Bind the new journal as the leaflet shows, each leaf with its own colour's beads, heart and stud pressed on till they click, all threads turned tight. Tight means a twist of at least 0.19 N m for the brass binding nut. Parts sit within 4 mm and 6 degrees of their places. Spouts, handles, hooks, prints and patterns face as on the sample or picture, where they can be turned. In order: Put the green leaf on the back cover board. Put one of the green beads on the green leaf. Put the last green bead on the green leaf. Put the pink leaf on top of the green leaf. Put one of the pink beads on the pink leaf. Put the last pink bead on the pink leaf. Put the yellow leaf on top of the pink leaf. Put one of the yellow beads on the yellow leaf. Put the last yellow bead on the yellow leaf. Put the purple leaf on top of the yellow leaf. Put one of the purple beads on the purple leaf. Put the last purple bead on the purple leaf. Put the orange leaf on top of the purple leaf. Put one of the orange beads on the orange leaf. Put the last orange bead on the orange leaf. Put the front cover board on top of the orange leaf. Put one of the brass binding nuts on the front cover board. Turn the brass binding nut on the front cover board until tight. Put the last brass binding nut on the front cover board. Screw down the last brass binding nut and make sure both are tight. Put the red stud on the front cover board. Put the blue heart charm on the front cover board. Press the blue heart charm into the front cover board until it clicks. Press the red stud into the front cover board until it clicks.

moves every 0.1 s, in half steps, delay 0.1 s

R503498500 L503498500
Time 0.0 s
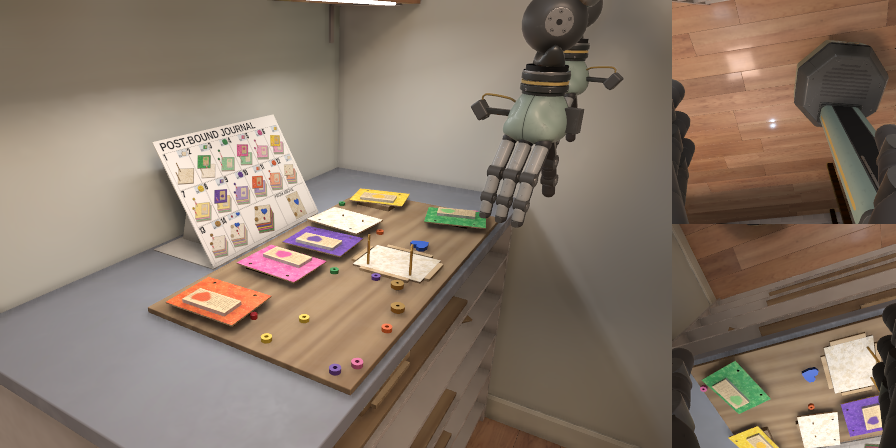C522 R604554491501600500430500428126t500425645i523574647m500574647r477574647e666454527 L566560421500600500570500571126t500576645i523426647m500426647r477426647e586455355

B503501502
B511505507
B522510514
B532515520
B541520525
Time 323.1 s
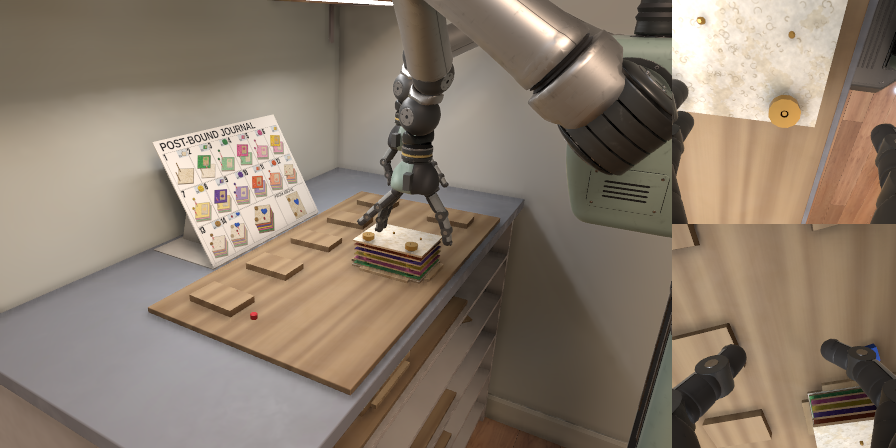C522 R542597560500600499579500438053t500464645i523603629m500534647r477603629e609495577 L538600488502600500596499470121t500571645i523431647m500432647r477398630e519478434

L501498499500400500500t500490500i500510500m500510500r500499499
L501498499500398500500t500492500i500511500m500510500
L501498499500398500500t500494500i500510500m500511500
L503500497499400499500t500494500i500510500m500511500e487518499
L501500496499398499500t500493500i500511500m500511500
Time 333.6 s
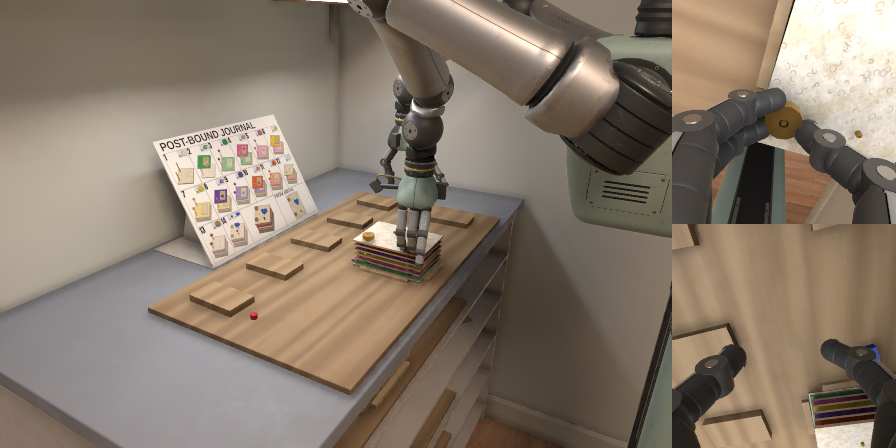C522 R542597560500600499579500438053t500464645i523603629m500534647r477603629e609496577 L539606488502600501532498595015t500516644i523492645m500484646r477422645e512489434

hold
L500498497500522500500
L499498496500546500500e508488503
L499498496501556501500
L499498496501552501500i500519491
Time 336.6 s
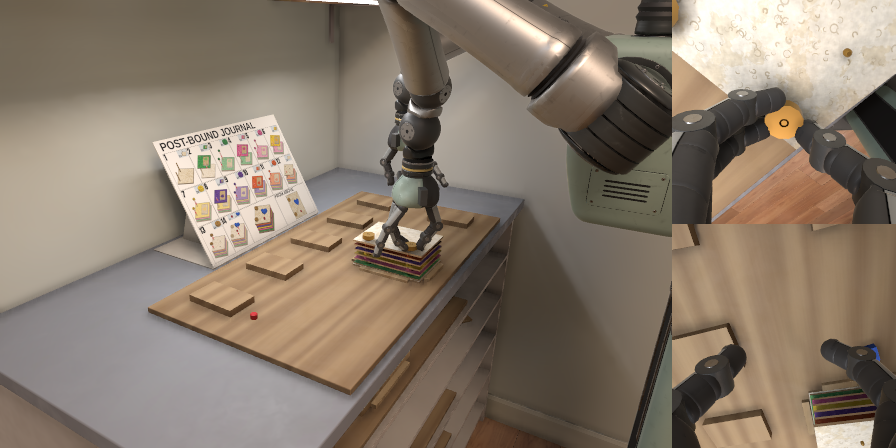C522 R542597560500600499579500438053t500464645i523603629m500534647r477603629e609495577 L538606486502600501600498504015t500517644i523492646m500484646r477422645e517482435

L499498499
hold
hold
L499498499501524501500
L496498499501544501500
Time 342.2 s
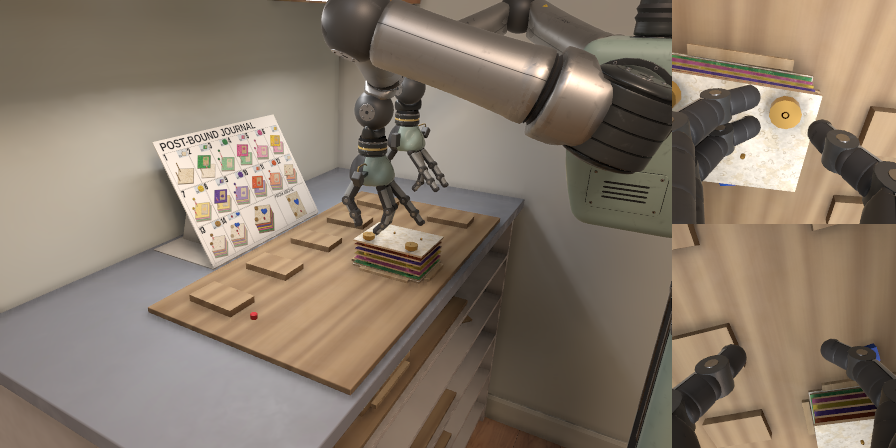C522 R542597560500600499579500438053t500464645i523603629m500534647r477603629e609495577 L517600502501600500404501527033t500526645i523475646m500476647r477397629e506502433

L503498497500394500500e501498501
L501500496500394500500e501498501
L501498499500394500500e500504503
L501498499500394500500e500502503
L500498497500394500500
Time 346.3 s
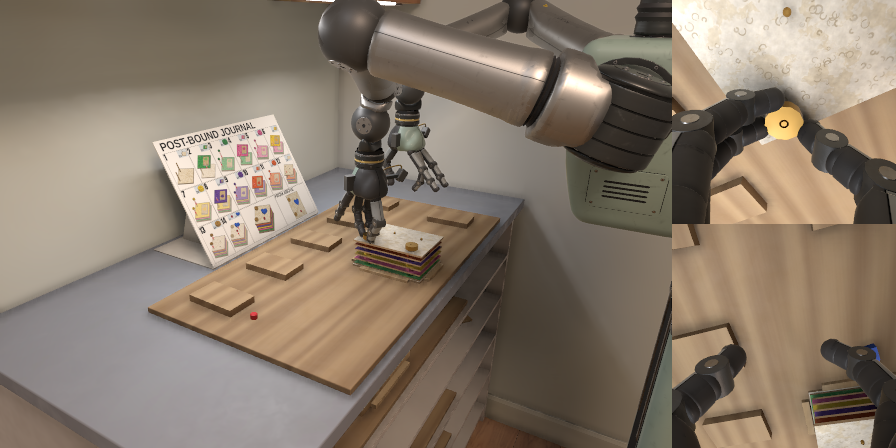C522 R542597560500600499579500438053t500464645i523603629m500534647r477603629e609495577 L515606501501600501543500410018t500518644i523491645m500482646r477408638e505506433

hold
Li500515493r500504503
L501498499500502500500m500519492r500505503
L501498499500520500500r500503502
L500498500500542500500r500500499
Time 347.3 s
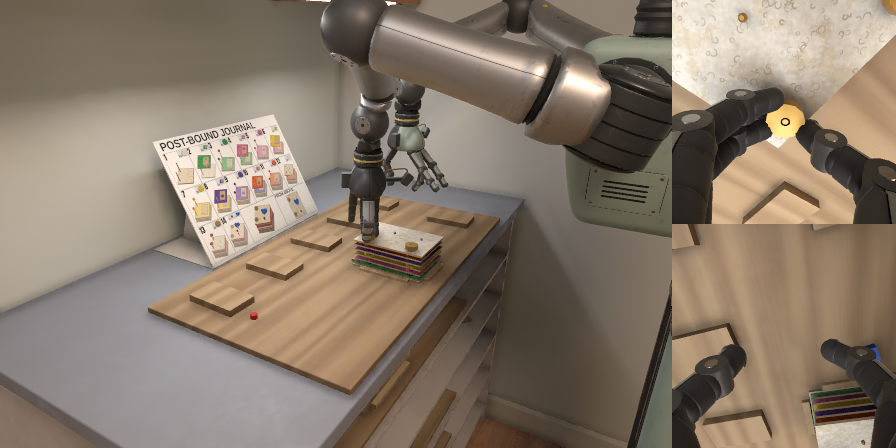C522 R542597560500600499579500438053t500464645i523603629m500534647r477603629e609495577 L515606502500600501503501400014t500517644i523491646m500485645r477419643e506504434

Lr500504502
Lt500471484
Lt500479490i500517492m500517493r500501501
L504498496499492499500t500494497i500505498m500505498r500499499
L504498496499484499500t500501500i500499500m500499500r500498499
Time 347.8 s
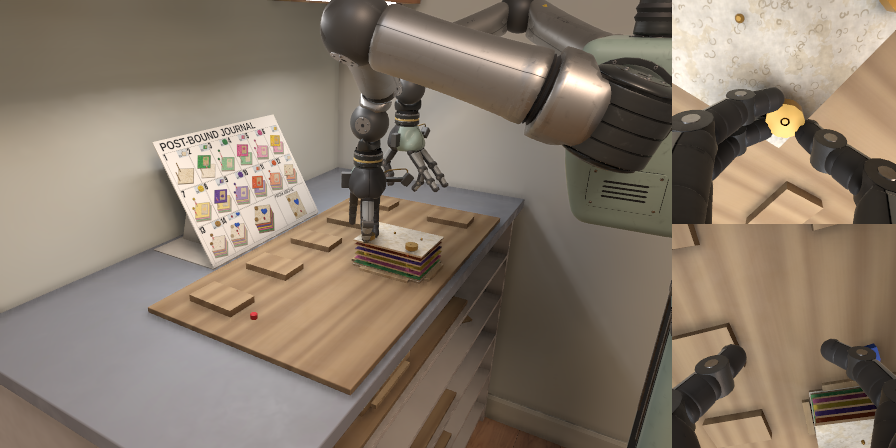C522 R542597560500600499579500438053t500464645i523603629m500534647r477603629e609495577 L515606502501600501506500400015t500518644i523490646m500485646r477422645e506504434

L504498496500484500500e500500500
L504498496500486500500
L504498496500490500500t500500499i500500499m500500499
L503498497500494500500t500503500i500497500m500498500
L503498497500494500500t500508500i500490500m500493500r500492496
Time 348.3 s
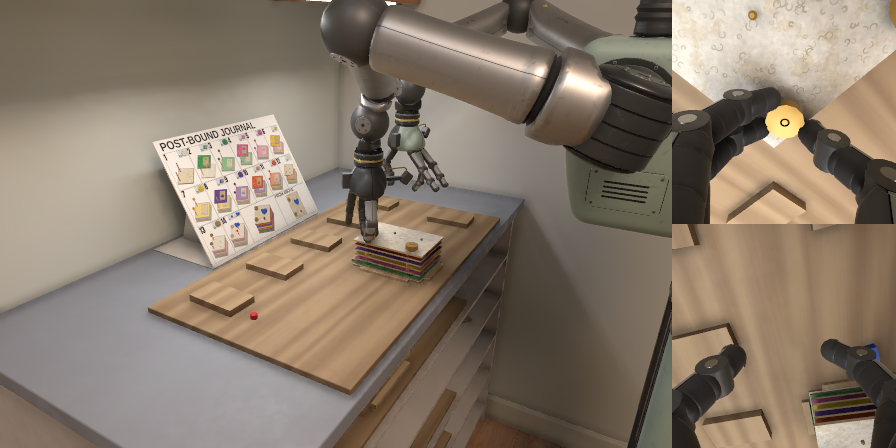C522 R542597560500600499579500438053t500464645i523603629m500534647r477603629e609495577 L515606501501600500516500401020t500520644i523488646m500482646r477420644e506504434

Lt500510501i500485500m500492500r500486492
L501490499500504500500t500506501i500488501r500486492
L500480500500512500500t500502501i500494501m500498501r500487491
L500472500500518500500t500499501i500499501r500490492
L500468497500520500500r500495495
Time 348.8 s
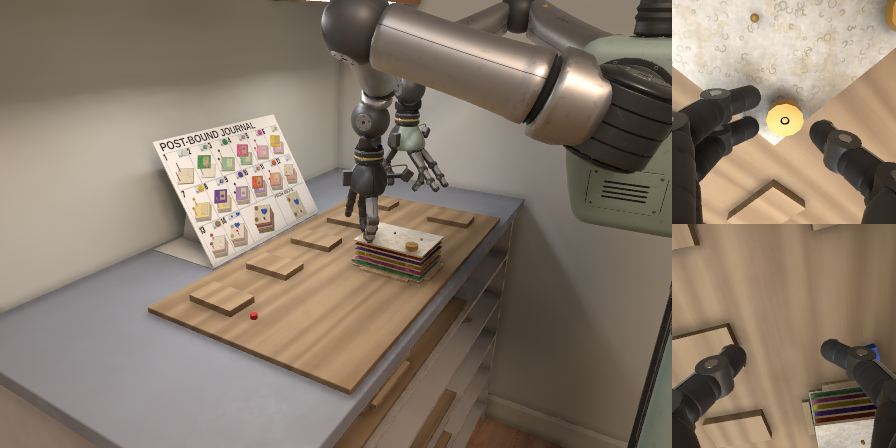C522 R542597560500600499579500438053t500464645i523603629m500534647r477603629e609496577 L515603502501600500510500401035t500527645i523475647m500475647r477402633e506502434

L501472496500516500500t500499500i500501500m500501500r500496496
L501480499500510500500
L501490499r500498498
L501496499
hold
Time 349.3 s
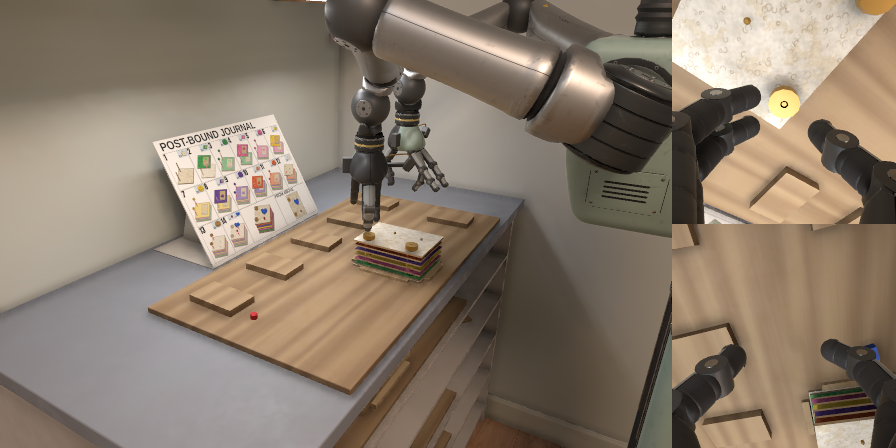C522 R542597560500600499579500438053t500464645i523603629m500534647r477603629e609496577 L515599502501600500502500400033t500526645i523475647m500475647r477403634e507499433

Lr500497498
Li500499500r500497498
Lt500508503i500486503m500492502r500496497
Lt500525505i500466504m500475504r500497497
Lt500537503i500440492m500460502r500496497
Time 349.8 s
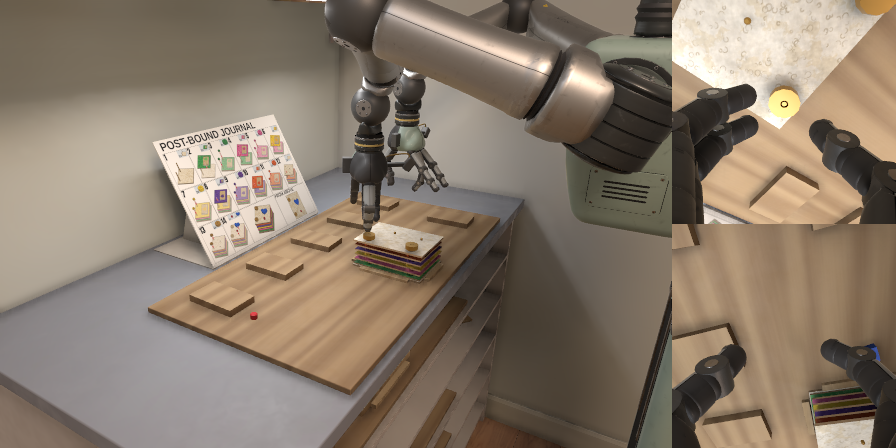C522 R542597560500600499579500438053t500464645i523603629m500534647r477603629e609496577 L515598502501600500502500400049t500533648i523462650m500467649r477401632e507499433

Lt500541498i500439481m500460498
Lt500529496i500457480m500473496r500498498
Lt500518495m500487496
Li500490493r500498498
Lr500497497
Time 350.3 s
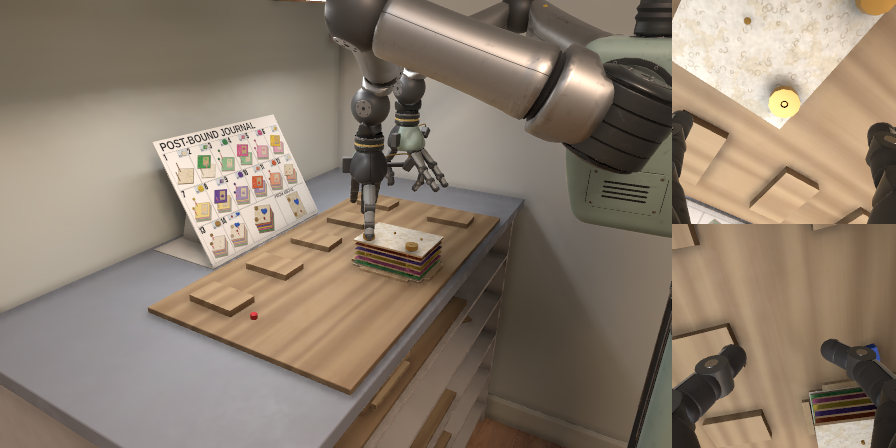C522 R542597560500600499579500438053t500464645i523603629m500534647r477603629e609496577 L515599502501600500502500400126t500573646i523399630m500427647r477400631e507499433

L497500494501502501500t500501499m500501500r500497498
L483504480501510501500t500496499m500505500
L468510465500518500500t500492500m500509500e490498470
L449516446500524500500t500490500m500510500e485500456
L437522433500530500500t500490500m500510500e482504445
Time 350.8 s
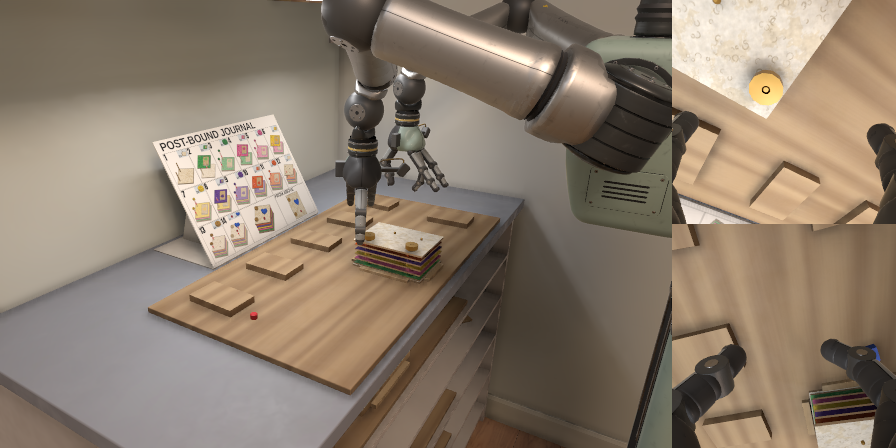C522 R542597560500600499579500438053t500464645i523603629m500534647r477603629e609496577 L509601495500600500490500401114t500567645i523397629m500435647r477398629e505499427

L431524428500534500500t500491500m500510500e482506439
L430524426500536500500t500493500m500511500e485508442
L431524428500536500500t500494500m500511500
L432524429500536500500t500494500m500511500e485526442
L432524429500536500500t500493499m500511495e482542436
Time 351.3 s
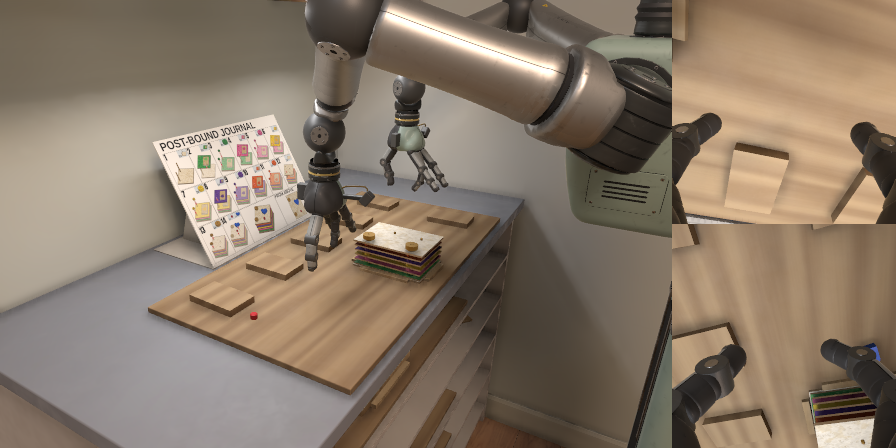C522 R542597560500600499579500438053t500464645i523603629m500534647r477603629e609496577 L490608475501600501458501409087t500556646i523397629m500451647r477398629e501502409

L431524425500536500500t500493499m500511491e486540441
L431524428500536500500t500492499m500511487e490536448
L432524429500536500500t500492497m500510488e493534456
L435522432500534500500t500491494m500510492e496528465
L442520439501530501500t500491491m500510496e497528472
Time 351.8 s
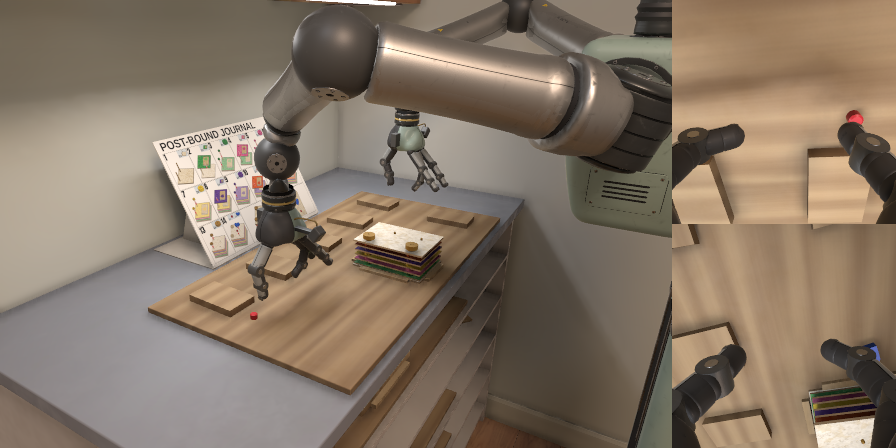C522 R542597560500600499579500438053t500464645i523603629m500534647r477603629e609495577 L469616454502600502428502430055t500543642i523397629m500471631r477398629e499511394

L458514455500524503500t500490489m500510499e499520482
L472510469499516501500t500490489m500505500
L487504484500508500500t500490492m500505500
Lt500492496
Lt500494499
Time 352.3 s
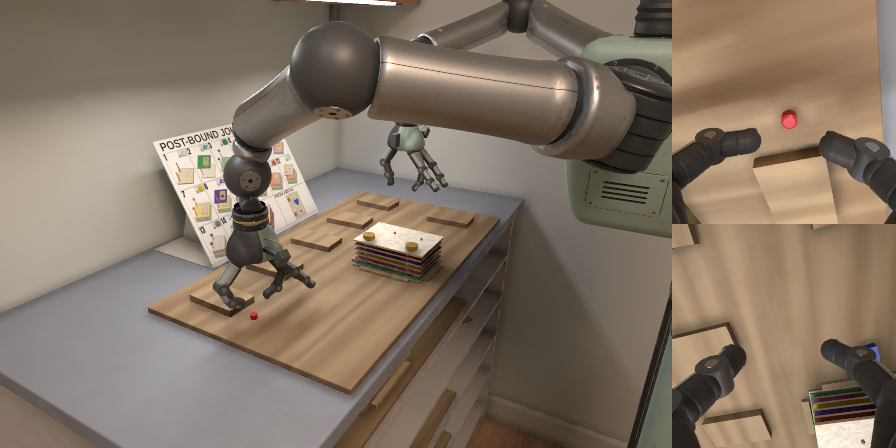C522 R542597560500600500579500438053t500464645i523603629m500534647r477603629e609496577 L464618448502600502421502438033t500530628i523397629m500479631r477398629e499514390

Lt500494501
Lt500498501
Lt500495499i500502502m500506498r500502502
L501496501t500499500i500501500m500500501r500499500
L503496503t500499500m500499500
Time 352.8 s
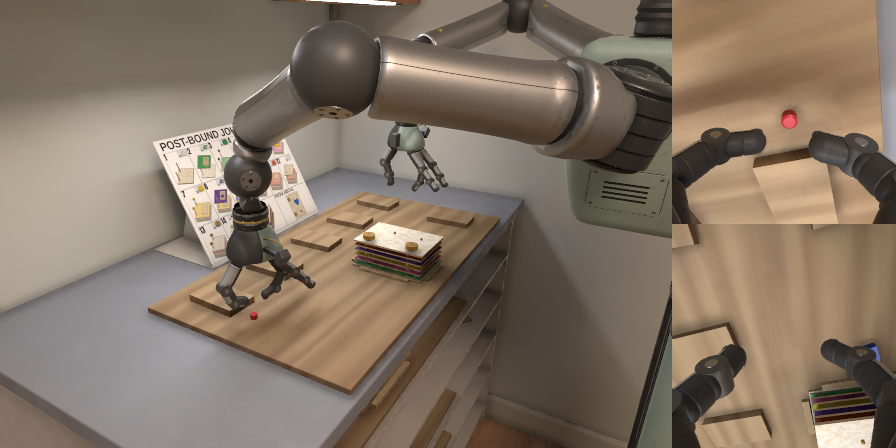C522 R542597560500600500579500438053t500464645i523603629m500534647r477603629e609496577 L464618448501600502422502438024t500524629i523398630m500483630r477398630e499514390

Lt500498500i500499499
Li500496496
Li500496496
Li500496496
L500506497499500501500
L497520497i500496496
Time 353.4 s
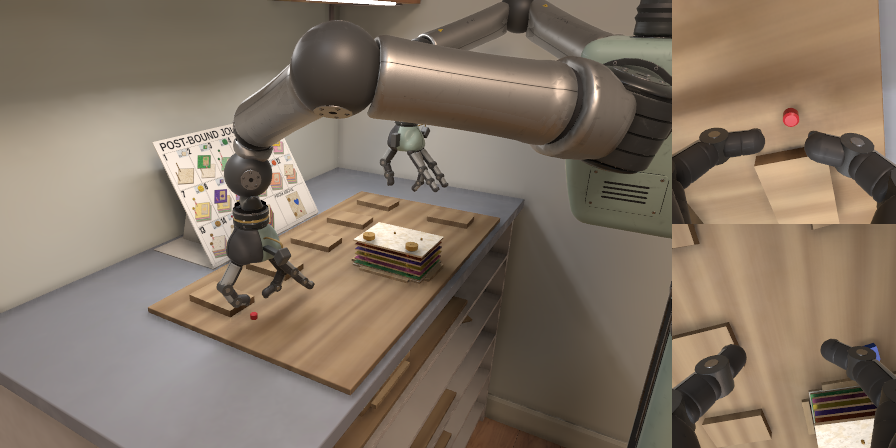C522 R542597560500600500579500438053t500464645i523603629m500534647r477603629e609496577 L464618448501600502422502438024t500522629i523400632m500480630r477398630e499514391

L496528499500500503500
L499530499
L501526499
L501520499
L503510500
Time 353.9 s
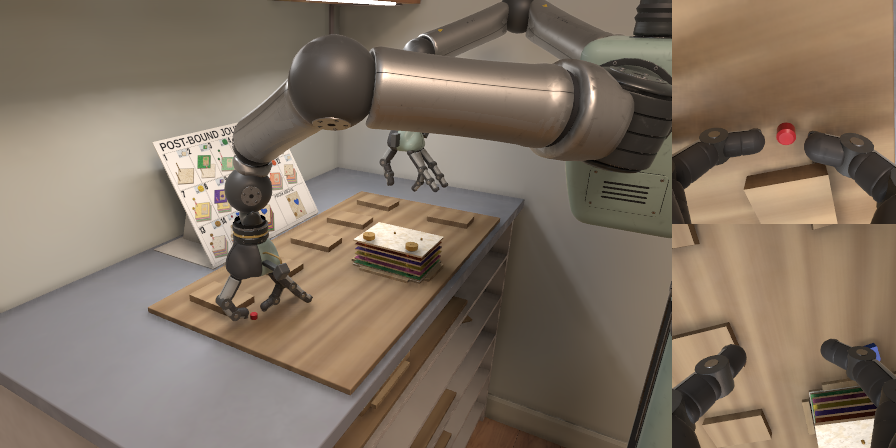C522 R542597560500600500579500438053t500464645i523603629m500534647r477603629e609496577 L463625448500600501422501438024t500522629i523400632m500480630r477398630e498518392

hold
Li500495495
Li500494495
Li500494494
Li500497497
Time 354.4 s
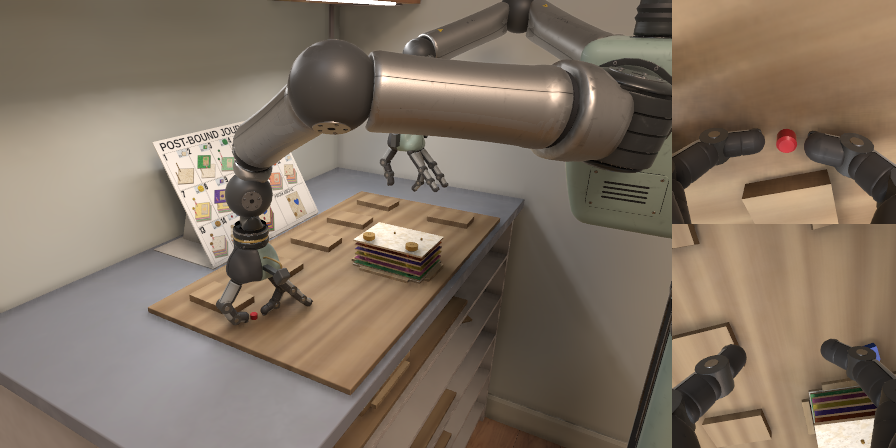C522 R542597560500600500579500438053t500464645i523603629m500534647r477603629e609496577 L463626448500600501422501438024t500522629i523398629m500480630r477398630e498519392

L501498499t500499500i500501500m500501500r500499499
L500502500t500495500m500505500
L500504500i500501501
L503502500499500499500m500505500
Lt500497500m500504500
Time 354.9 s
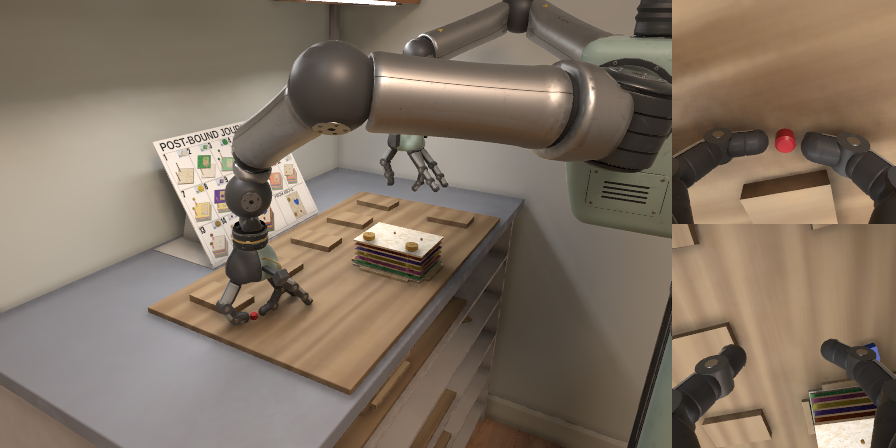C522 R542597560500600500579500438053t500464645i523603629m500534647r477603629e609496577 L462627448500600501422501438017t500519629i523397629m500484630r477398630e498519393

Lt500497500m500504500
Lm500504501
Lt500497501m500504501
Lt500501500i500501501m500501500r500499499
Lt500500499i500504504m500502498r500502501
Lt500498499i500506505m500504498r500503502
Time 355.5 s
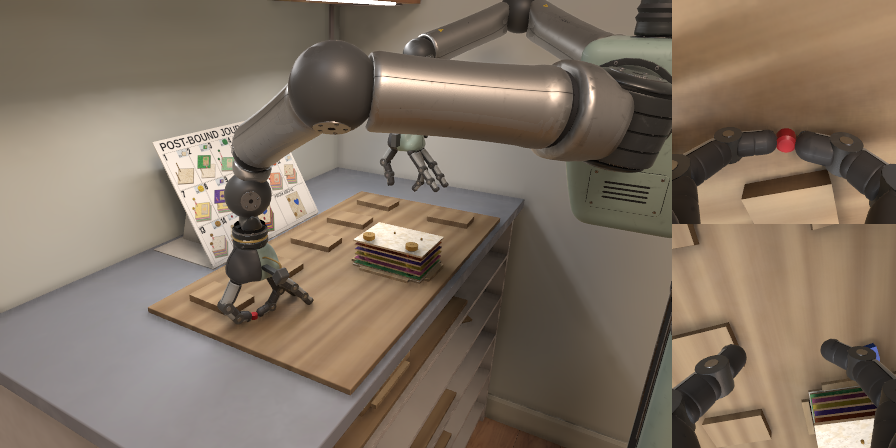C522 R542597560500600499579500438053t500464645i523603629m500534647r477603629e609496577 L463627448501600501422501438011t500517629i523398630m500488630r477399631e498519393

Li500506505m500503499r500503503
Lr500503502
L500496497i500506504r500503502
L500488497
L501480499i500506505r500506505e500502497
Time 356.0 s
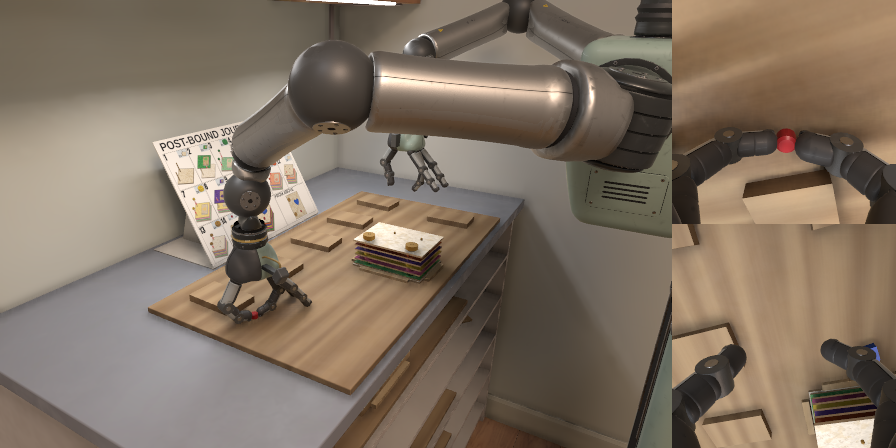C522 R542597560500600499579500438053t500464645i523603629m500534647r477603629e609496577 L462625448501600501422501438010t500516629i523406635m500488630r477403634e498519393

L503474500i500504503r500506504e500502494
L504468499
L503464500i500501500r500502501
L503476500i500501500r500501500
L503490500
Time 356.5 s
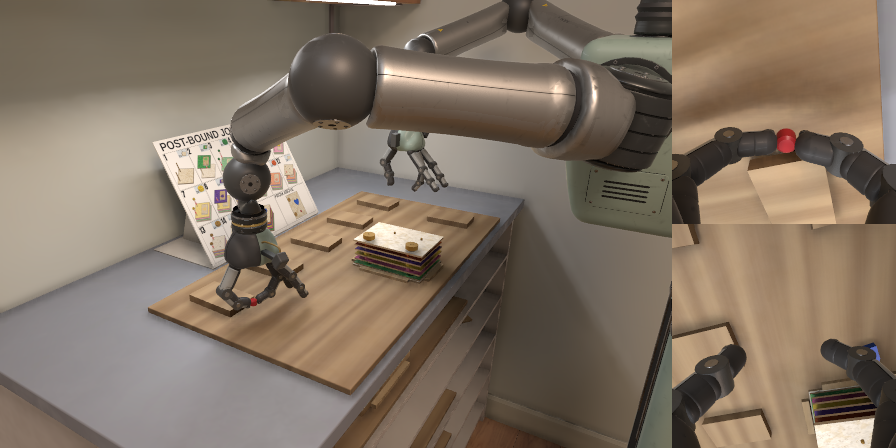C522 R542597560500600500579500438053t500464645i523603629m500534647r477603629e609495577 L463618448501600501422501438010t500516629i523409638m500488630r477409638e498517391

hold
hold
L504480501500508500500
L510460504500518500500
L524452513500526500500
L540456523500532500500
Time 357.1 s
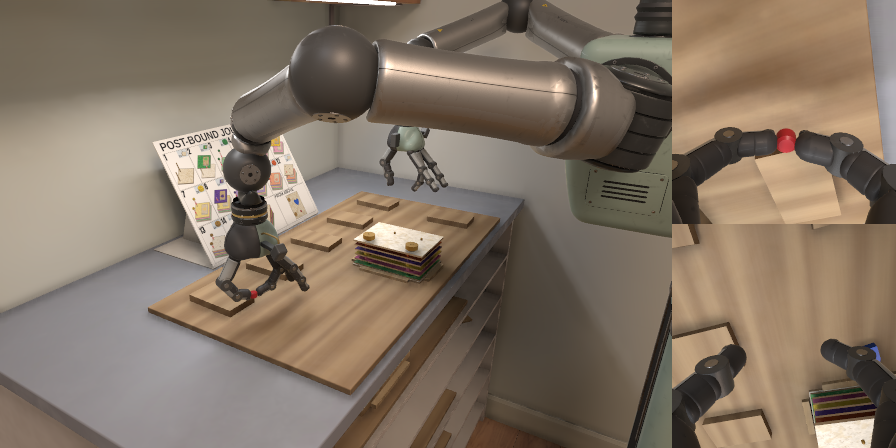C522 R542597560500600500579500438053t500464645i523603629m500534647r477603629e609495577 L464613449501600501416501445010t500516629i523410638m500488630r477410638e499513390

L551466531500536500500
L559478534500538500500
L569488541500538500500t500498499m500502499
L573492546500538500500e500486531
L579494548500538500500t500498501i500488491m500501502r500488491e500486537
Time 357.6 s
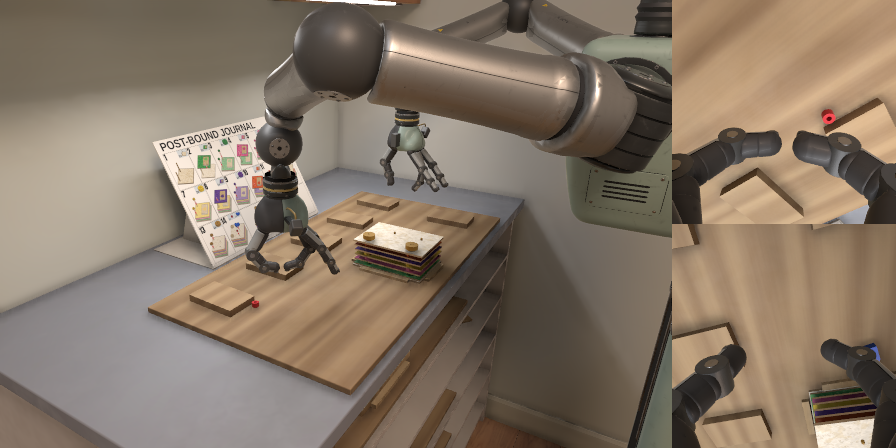C522 R542597560500600500579500438053t500464645i523603629m500534647r477603629e609495577 L479607459500600501403500477005t500514628i523409638m500491629r477410638e500508394

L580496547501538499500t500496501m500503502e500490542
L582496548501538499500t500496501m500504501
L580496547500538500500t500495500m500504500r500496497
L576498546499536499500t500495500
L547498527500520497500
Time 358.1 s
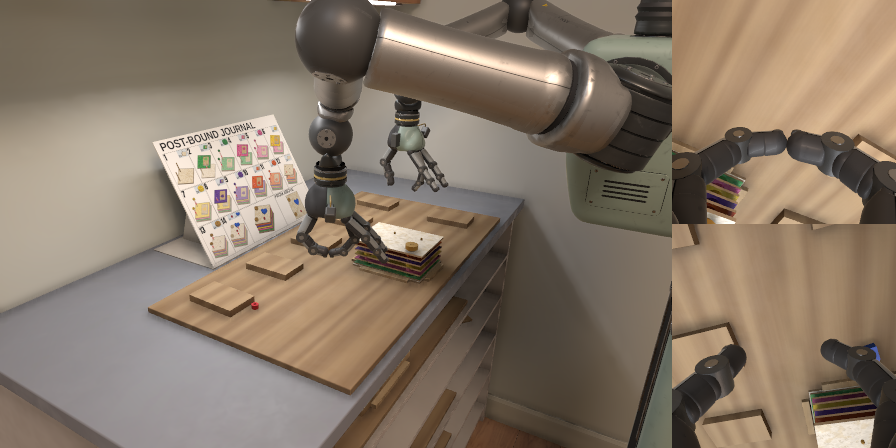C522 R542597560500600500579500438053t500464645i523603629m500534647r477603629e609495577 L500606473500600501401500514000t500510629i523398629m500495631r477398629e500506406

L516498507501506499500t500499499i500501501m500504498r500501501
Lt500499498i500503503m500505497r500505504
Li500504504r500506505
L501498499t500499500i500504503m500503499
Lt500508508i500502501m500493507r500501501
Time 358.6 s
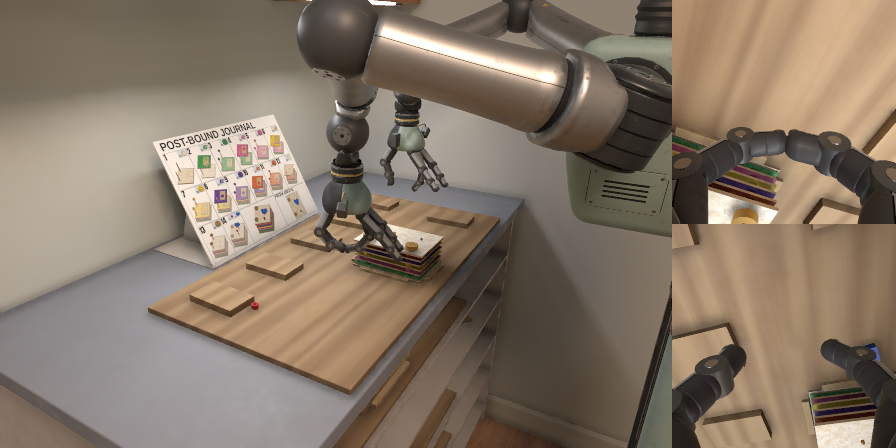C522 R542597560500600500579500438053t500464645i523603629m500534647r477603629e609495577 L504606475501600501402501519000t500509629i523400632m500495631r477402633e500506407

Lt500533519i500498498m500465519r500497498
Lt500556517i500495496m500444517r500495496
Lt500557508m500445508
Lt500538499m500464498
Lm500480496r500499499
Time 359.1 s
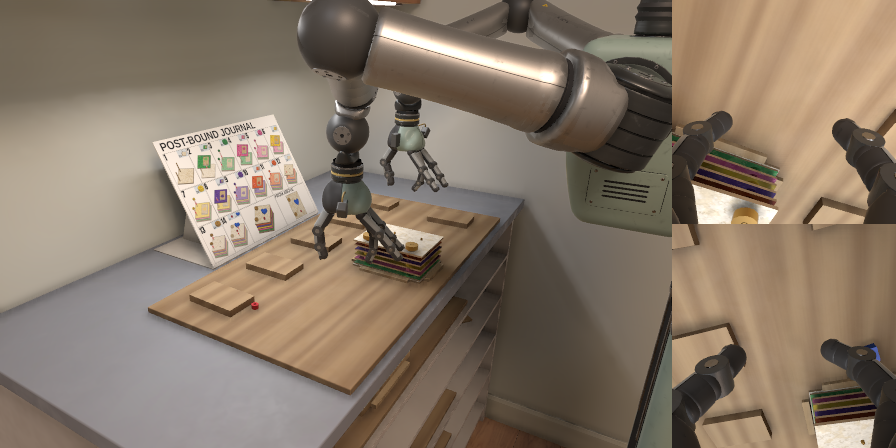C522 R542597560500600499579500438053t500464645i523603629m500534647r477603629e609495577 L504606475501600501402501519104t500562649i523398629m500440650r477398630e500506407

Lt500507498
Lt500502500
Lt500502500
Lt500503499r500498498
L499500496500498500500t500499499m500503500
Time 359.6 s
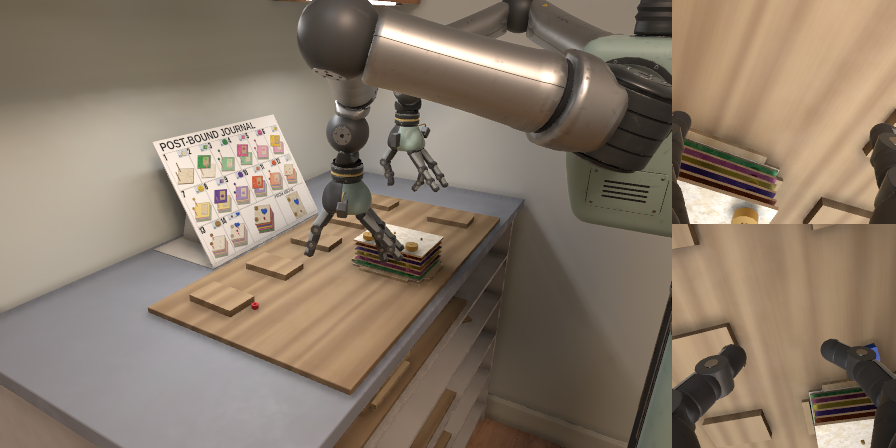C522 R542597560500600499579500438053t500464645i523603629m500534647r477603629e609495577 L504606475501600501402501519126t500573646i523397629m500426647r477399631e500506407

L489500491503490500500t500495499m500506500
L476500487508482500500t500491499m500509499
L465500481513474499500t500490499m500510499r500498498
L459500476513470499500t500491499m500510499
L456500476514468500500t500493500m500510500
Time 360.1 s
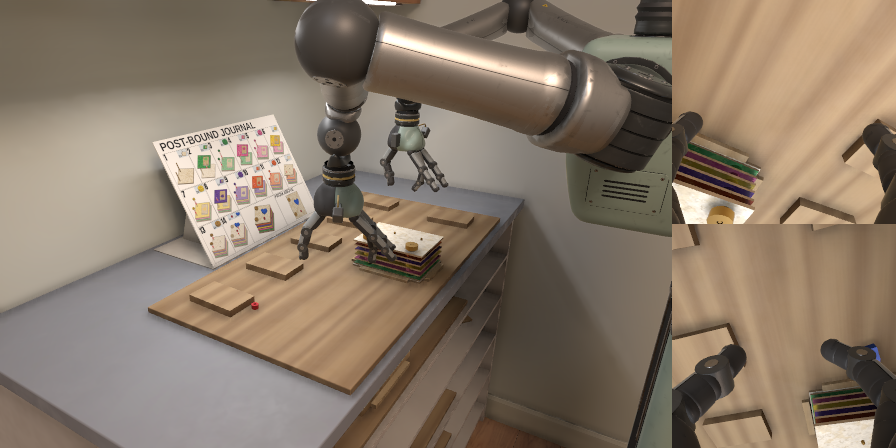C522 R542597560500600499579500438053t500464645i523603629m500534647r477603629e609495577 L498606472501600507400501504108t500564645i523397629m500438647r477399631e499509397

L456500476514468500500t500494500m500510500r500498498
L456500476514468503500t500494500m500511500
L456500479514468503500t500493500m500512500
L458500477513468504500t500492499m500512500
L458500477513468504500t500492499m500512500
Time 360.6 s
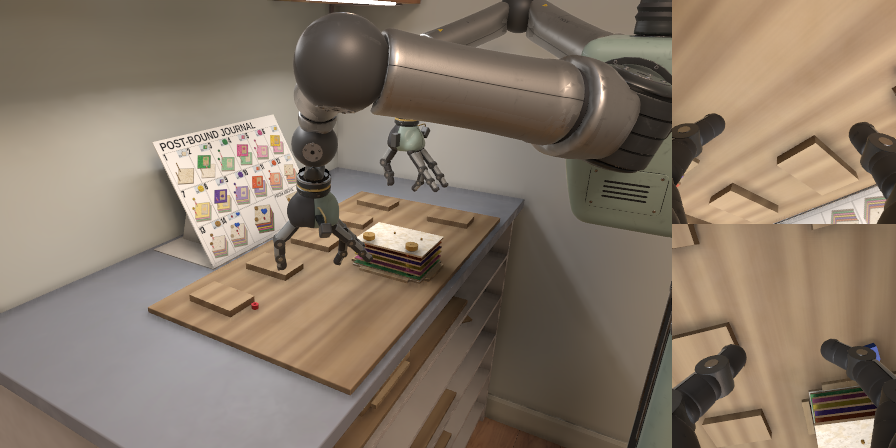C522 R542597560500600499579500438053t500464645i523603629m500534647r477603629e609495577 L484606466495598521404501471080t500554645i523397629m500456646r477400631e501513382

L459500479514468506500t500492500m500512500
L460502480514466506500t500492500m500512500e509512466
L465502481513468507500t500491500m500512500e509508472
L466502483511468509500t500491500m500512500
L470504484511468509500t500491500m500510500
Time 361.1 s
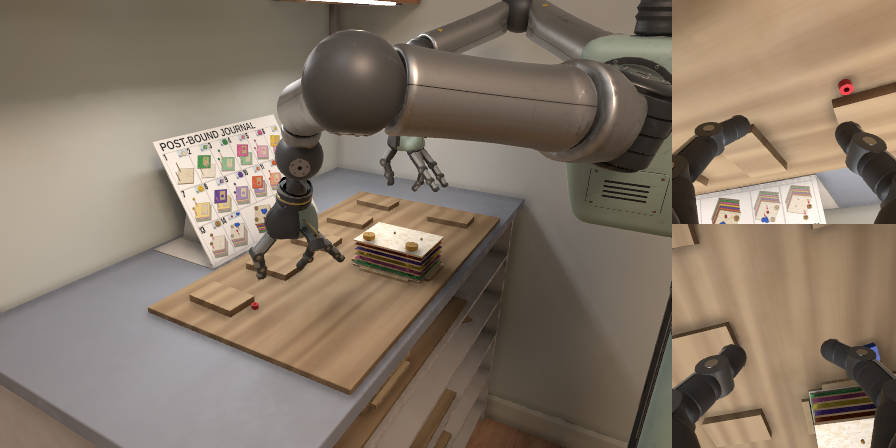C522 R542597560500600499579500438053t500464645i523603629m500534647r477603629e609496577 L473607461483594528416501445054t500544645i523397629m500472646r477400631e504517372

L475506486511468509500t500490500m500505500
L480506489510472510500t500488500m500503500
L482508490508476509500t500488500
L480510491507480507500t500488500
L480514491504482507500t500499499i500501501m500504499r500498498
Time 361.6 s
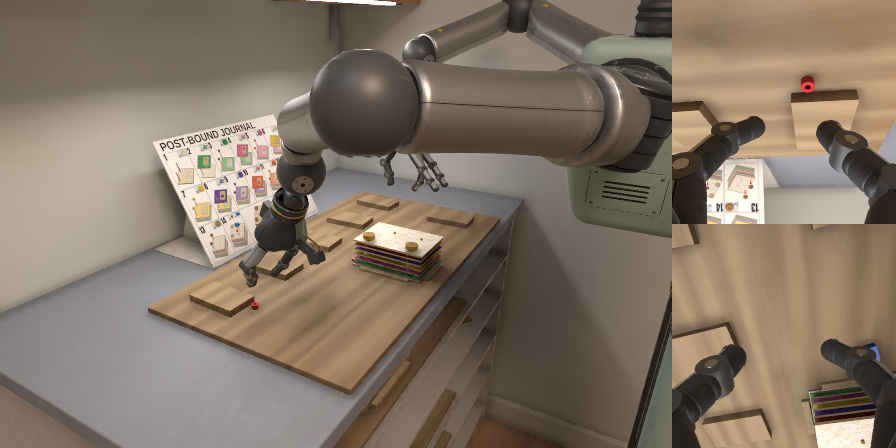C522 R542597560500600500579500438053t500464645i523603629m500534647r477603629e609496577 L466610457467590530435502424030t500528645i523397629m500479646r477400631e505521367

L484520490504480507500t500499499i500505504m500506498r500501500
L490522493504480507500t500498500i500500499m500500501r500497497
L496520496504484507500t500496501i500499499m500498501
L501514499503490506500
L503506500t500499500m500500499r500496496
